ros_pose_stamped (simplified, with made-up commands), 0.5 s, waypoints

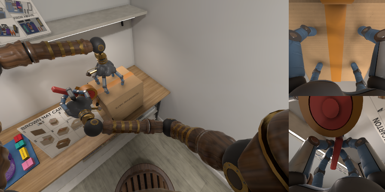R 598 331 406, 85 53 -1, -53 85 0, 25, tips 0 -21 176, 23 6 176, -2 24 176, -22 -4 177. L 732 127 327, 0 0 -100, 22 98 0, 156, tips 0 88 179, 85 -1 179, 0 -88 179, -88 -1 179. Base. Camera 111 -11 907, 61 -12 -78, -18 -98 0
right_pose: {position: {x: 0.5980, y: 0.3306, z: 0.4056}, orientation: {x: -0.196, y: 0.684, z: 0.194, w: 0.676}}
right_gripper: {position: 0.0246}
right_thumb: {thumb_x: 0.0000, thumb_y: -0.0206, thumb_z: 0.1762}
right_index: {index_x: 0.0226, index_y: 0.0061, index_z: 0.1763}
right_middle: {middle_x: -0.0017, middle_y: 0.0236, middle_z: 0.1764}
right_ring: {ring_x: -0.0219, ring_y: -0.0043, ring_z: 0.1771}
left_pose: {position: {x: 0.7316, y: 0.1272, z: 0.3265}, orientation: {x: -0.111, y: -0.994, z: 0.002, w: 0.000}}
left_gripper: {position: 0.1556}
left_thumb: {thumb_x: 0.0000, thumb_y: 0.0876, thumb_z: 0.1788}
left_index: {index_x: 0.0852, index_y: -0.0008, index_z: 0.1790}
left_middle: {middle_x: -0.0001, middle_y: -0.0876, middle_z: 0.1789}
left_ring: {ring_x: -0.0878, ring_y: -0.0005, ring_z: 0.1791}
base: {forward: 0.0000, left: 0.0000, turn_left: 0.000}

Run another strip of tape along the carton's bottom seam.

right_pose: {position: {x: 0.5800, y: 0.3628, z: 0.4154}, orientation: {x: -0.196, y: 0.685, z: 0.189, w: 0.676}}
right_gripper: {position: 0.0098}
right_thumb: {thumb_x: 0.0020, thumb_y: -0.0008, thumb_z: 0.1643}
right_index: {index_x: -0.0064, index_y: -0.0172, index_z: 0.1554}
right_middle: {middle_x: -0.0094, middle_y: -0.0085, middle_z: 0.1534}
right_ring: {ring_x: 0.0105, ring_y: 0.0172, ring_z: 0.1538}
left_pose: {position: {x: 0.7312, y: 0.1285, z: 0.3239}, orientation: {x: -0.111, y: -0.994, z: 0.001, w: 0.001}}
left_gripper: {position: 0.1557}
left_thumb: {thumb_x: 0.0000, thumb_y: 0.0874, thumb_z: 0.1787}
left_index: {index_x: 0.0890, index_y: 0.0017, index_z: 0.1789}
left_middle: {middle_x: -0.0001, middle_y: -0.0875, middle_z: 0.1785}
left_ring: {ring_x: -0.0849, ring_y: 0.0005, ring_z: 0.1790}
base: {forward: 0.0001, left: -0.0001, turn_left: -0.001}
